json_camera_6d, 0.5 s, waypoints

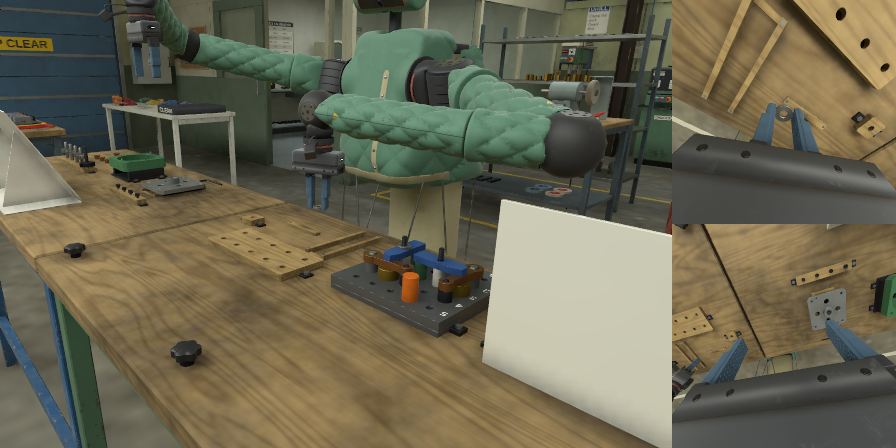R -488 -392 1261, -1 95 31, -64 -24 73, 110. L -41 -48 1120, -2 95 31, -92 -14 37, 23. Base. Camera 382, 1 -95 -31
{"right": {"position": [-0.488, -0.392, 1.261], "rotation": [-0.766, 0.191, -0.614, -0.643, -0.244, 0.726], "gripper": 0.110}, "left": {"position": [-0.041, -0.048, 1.120], "rotation": [-0.394, 0.279, -0.876, -0.919, -0.137, 0.369], "gripper": 0.023}, "base": [0.000, 0.000, 0.000]}

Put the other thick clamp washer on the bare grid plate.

{"right": {"position": [-0.487, -0.392, 1.260], "rotation": [-0.766, 0.192, -0.613, -0.643, -0.243, 0.727], "gripper": 0.110}, "left": {"position": [0.070, -0.027, 0.956], "rotation": [-0.214, 0.300, -0.930, -0.977, -0.075, 0.200], "gripper": 0.000}, "base": [0.000, 0.000, 0.000]}
